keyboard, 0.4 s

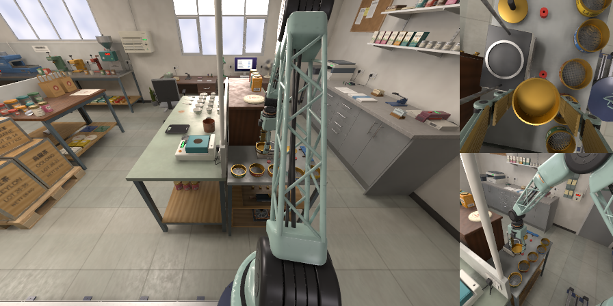R 242 652 884, -1 100 1, 5 1 -100, 104. Base. Camera 805, 0 63 78, 100 0 0

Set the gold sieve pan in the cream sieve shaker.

> d58 f11 w23 q12 x10
